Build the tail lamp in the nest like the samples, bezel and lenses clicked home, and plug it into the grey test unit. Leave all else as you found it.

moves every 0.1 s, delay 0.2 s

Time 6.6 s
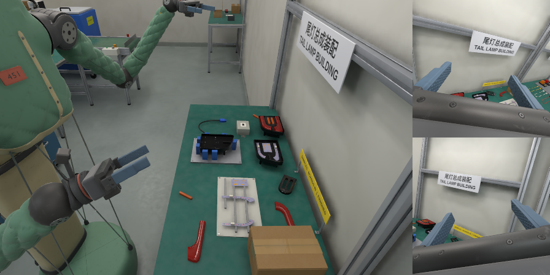C535 R463584357586461533514455412110e313678332 L503549582585507448448495415110e377641600

R486473472512511486500
R487471471514511486500e501492481
R490471464520511488500e509492479
R493473460525511490500e521500493
R503486461527510497500e524495484
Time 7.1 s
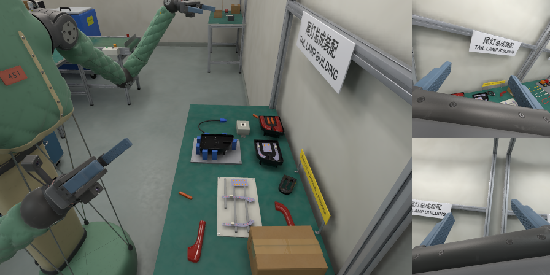C535 R456570340576435501483479404110e310675327 L503549582585507448448495415110e377641600

R513500465528509503500e525489473
R521515470527507511500e526485468
R528530475528505520500e530483465
R531541486525502528500e531480463
R529549499520499532500e531477464
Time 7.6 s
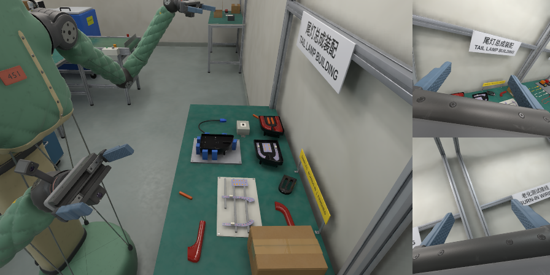C535 R465573322580455459466523409110e322669314 L503549581585507448448495415110e377641600

R523552510516497534500e529476467
R516552519513494536500e531476470
R509549525510490537500e531477473
R501546530507488536500e530480478
R493542533505485536500e530480481
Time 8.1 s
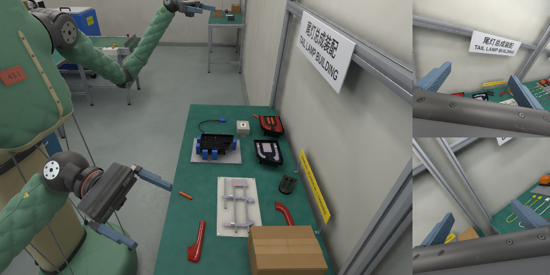C535 R477601328590522462457522413110e336658297 L503549581585507448448495415110e377641600

R486537535503483534500e528475477
R480532536502481533500e527472476
R473526536501478533500e528477483
R472518531500478528500
R475510524500481522500e521477484
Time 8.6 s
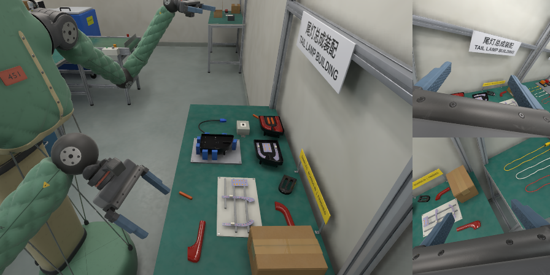C535 R469621348566575489479503402110e349645286 L503549581585507448448495415110e376641600

R477505518500484517500e518464474
R478503515500485516500e517458471
R482502511500489512500e514467479
R491499505501495506500e509484491
hold
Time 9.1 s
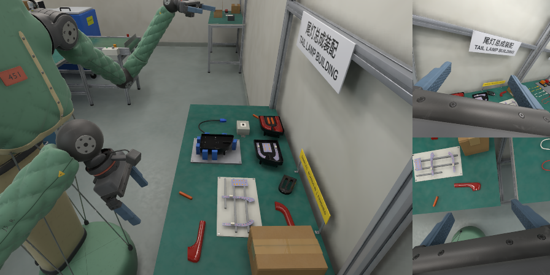C535 R457625357539592502508499400110e357628274 L503549581585507448448495415110e376641600

hold
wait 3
R498499499
hold
hold
hold
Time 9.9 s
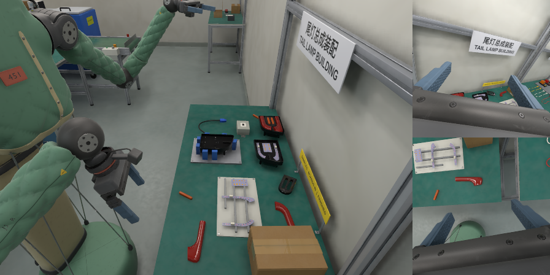C535 R456625358538592504509500400110e357627273 L503549581585507448448495415110e377641600

hold
L499497497500501499500
L500494492500502497500e503498500
L501491487499503496500e503497501
L501489483499504495500e505497501
L502487479498504493500e506498501
L503485475497505491500e507497502
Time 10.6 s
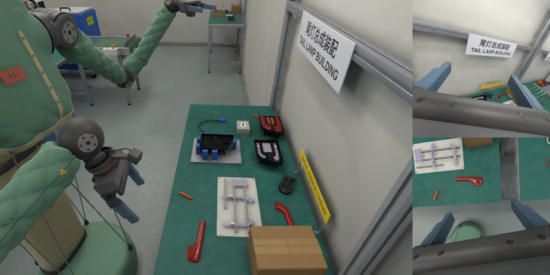C535 R456625358538592504509500400110e357627273 L504546577583502444444497417110e378641600

L503483472497506490500e508497502
L503481469496507489500e509496501
L502479467494507489500e509495501
L502478466493507488500e510495501
L501477467492506488500e511496501
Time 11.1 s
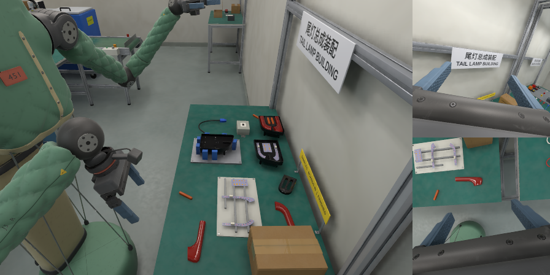C535 R457625358538592504509500400110e357627273 L507536560574481435434502424110e381639601

L501477468490505488500e512496501
L502478468488505489500e512495501
L504481470487503491500e513494501
L505484473486501492500e513495500
L507487475485500494500e514495500
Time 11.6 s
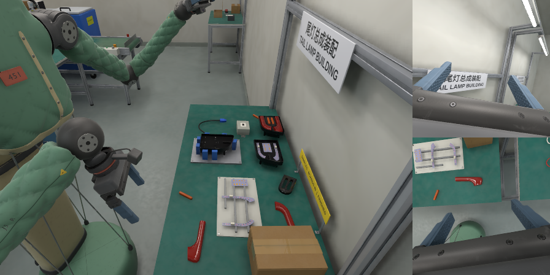C535 R457625358538592504509500400110e357627273 L509527545563456436429502429110e385636602

L510490477485499497500e515494500
L514496480485497500500e515494499
L517503483486495503500e514495499
L520509483486493507500
L522517483488492511500e515493500
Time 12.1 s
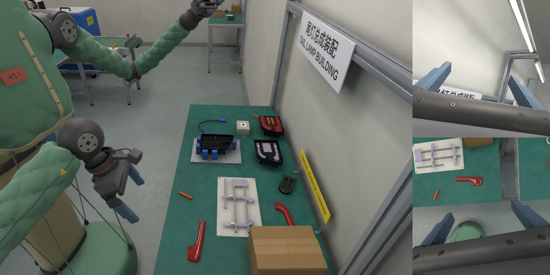C535 R457625358538592504509500400110e357627273 L517524533564439453432484428110e391633603

L523526482490491514500e515493500
L524534482492491517500e515493500
L523539480495491520500e517491500
L519541478498492522500e519490500
L515546475501494525500e520489500
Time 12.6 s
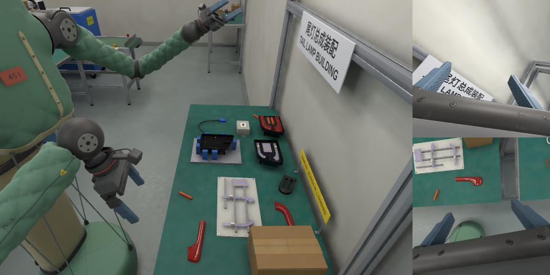C535 R457625358538592504509500400110e357627273 L532542523587456477456453423110e397629604

L510550473504495527500e520489499
L504554471508497527500e519488499
L497557470511500527500e518488500
L490558470513502528500e518489499
L483557472514504528500e517489499
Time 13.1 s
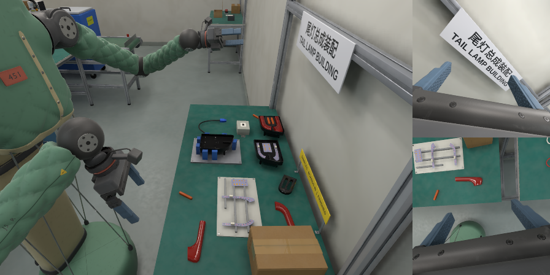C535 R457625358538592504509500400110e357627273 L536569509598501481484448416110e406624604

L476558473516506528500e516489499
L470555475517508526500e516491498
L465550478517510525500e515492497
L463546482516511524500e514493497
L461540486515512522500e512493497
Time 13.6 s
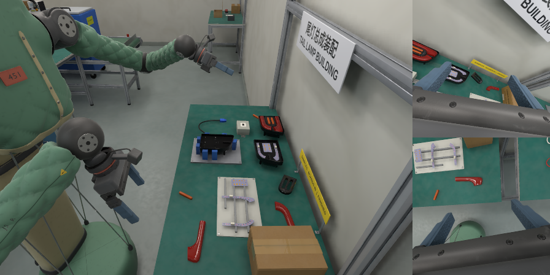C535 R456625358538592504509500400110e357627273 L523600496583552479494470405110e412619604

L461534490515512520500e512495496
L462529492514512519500e512496496
L465524495512511517500e511497496
L468519497510510515500e509498496
L472515498509509512500e508499496
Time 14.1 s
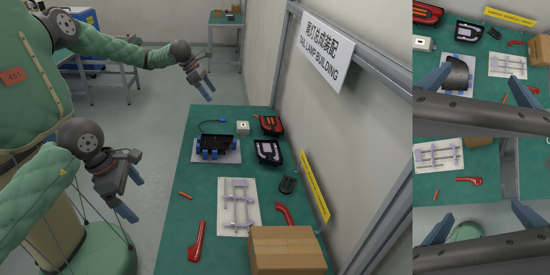C535 R456625358538592504509500400110e357627273 L503619490553583482479492402110e416615604

L477510499507508510500e507500496
L480508500506507508500e506501496
L485505500504505506500
L490503500502503504500
L495500500501501502500
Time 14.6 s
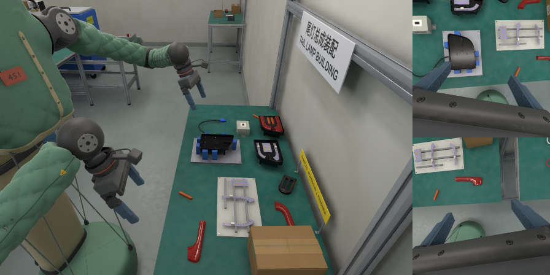C535 R456625358538592504509500400110e357627273 L491625490535593487467500406110e418613604

hold
hold
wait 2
L498497499
hold
L498497500
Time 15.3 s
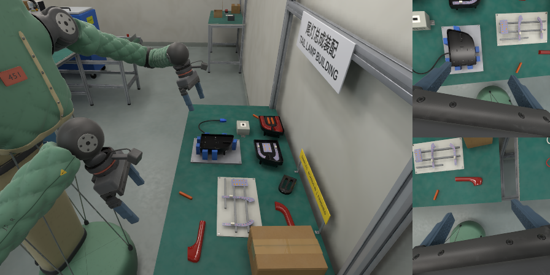C535 R456625358538592504509500400110e357627273 L490626490534593488466500406110e418613604

L498498500
hold
hold
B502502501
B506507504
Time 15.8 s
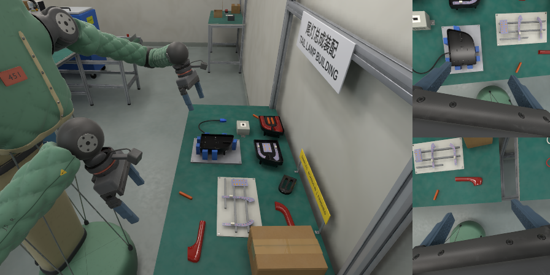C535 R457625358538592504509500400110e357627273 L490625490534593488466500406110e418612604

B512515508
R501499502 B519523512
B525530516
B530535520
B533540522
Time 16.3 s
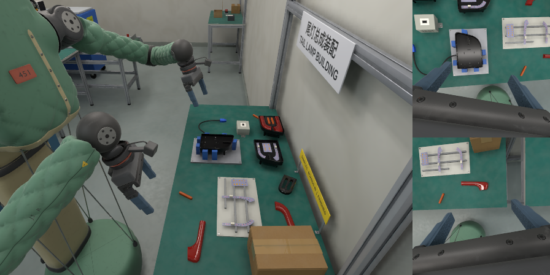C535 R469625369538592505513500401110e374627282 L498625503534593489469500405110e422612615

B535543523
B537545525
B537545525
B535543524
B534542523
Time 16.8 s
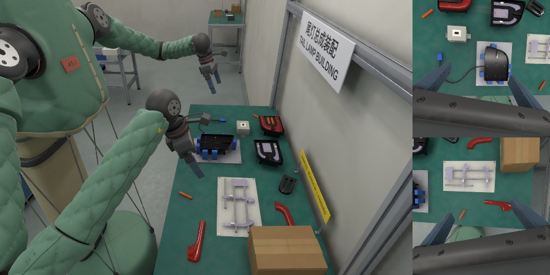C535 R499625401537592508522500402110e411627305 L516625537535593492478500403110e430612641

B529536520
B526531517
B520523513
B514516509
B506508504
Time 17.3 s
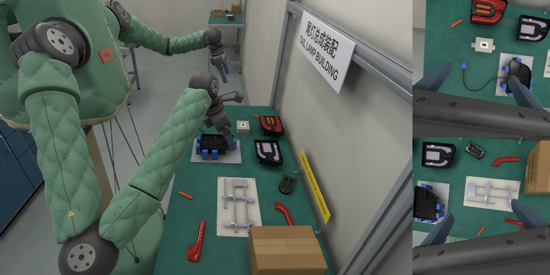C535 R521625429536593511528500404110e439627325 L528626565535593494485500401110e436612662

hold
hold
hold
hold
hold
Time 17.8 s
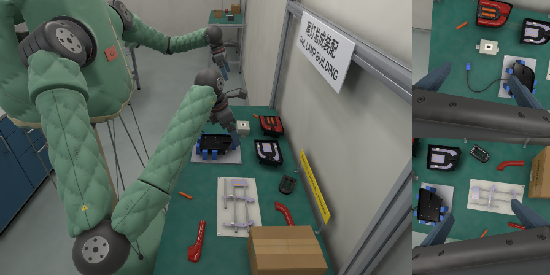C535 R522625430537592511529500404110e442627328 L528625567536593495485500401110e436612665

hold
hold
hold
hold
R501508502500500500460
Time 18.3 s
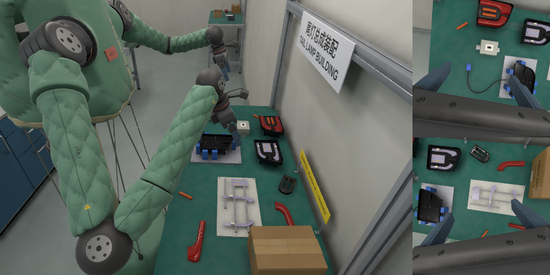C535 R523625431536592511529500404110e442627328 L529625568535593495485500401110e436612665

R505518506500501499460
R510530510500503498460
R512541513500505497466e495524517
R514549514500507495500e491529520
R514553516501509493500e489530521
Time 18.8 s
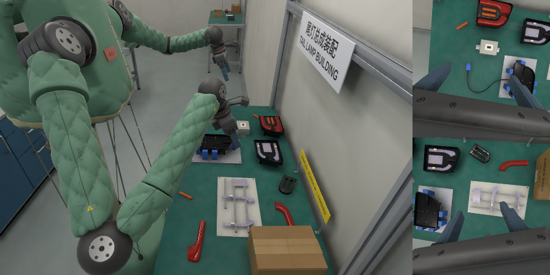C535 R527638435539592509525499403070e441633332 L529625567535593495485500401110e436612665

R513555515501510492500e488529522
R513556513501510492500e486530523
R513557512501510492500e484529524
R511555510501509493500e484526523
R508553508501507494500e485522520
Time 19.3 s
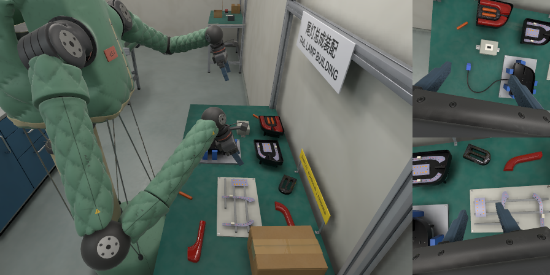C535 R535668443551586503507499400055e433649343 L529625568535593495485500401110e436612665

R505548505501505495500e486519516
R502537502501503497500
R501524500501502498500
R500511500
hold
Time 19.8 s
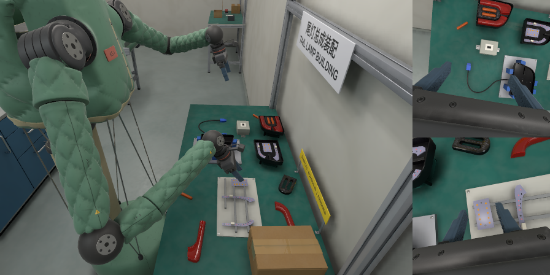C535 R538691446557582499499500400055e425657350 L529625567535593495485500401110e436613665

hold
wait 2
R501503499
R502508499
R501511500
R499511499
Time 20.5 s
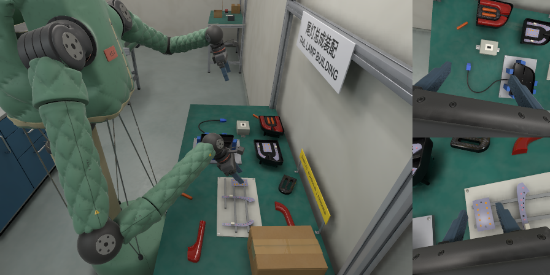C535 R538693446558582499499500400055e425658351 L529625568535593495485500401110e436613665

R498509499
R499507499
R499505499
R499502499
R499501499
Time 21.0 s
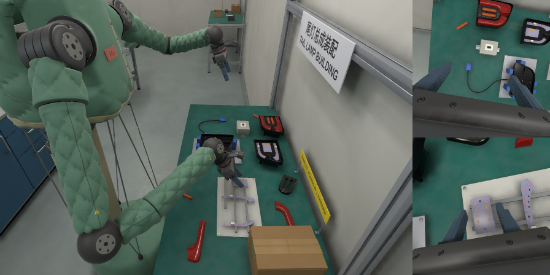C535 R538698446557582499499500400055e424658351 L529625567535593495485500401110e436613665

R499500499499500500460
R499499499499500500460
R499499499500500500460
R499499499501500500461
hold
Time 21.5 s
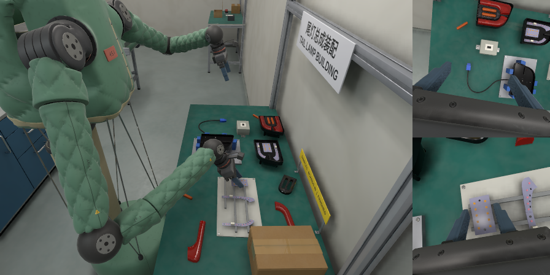C535 R538699446557582499499499400039e424659352 L529625568535593495485500401110e436613665

hold
hold
hold
R499490500
R498479502e506500502
R495468508e510501506
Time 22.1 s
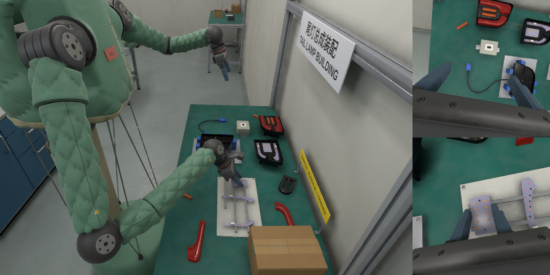C535 R538698447557582499499500400038e424658351 L529625567535593495485500401110e436613665

R490461518e513503511
R483461531e516509521
R478467541500501500500
R474475548
R473483550500502500500
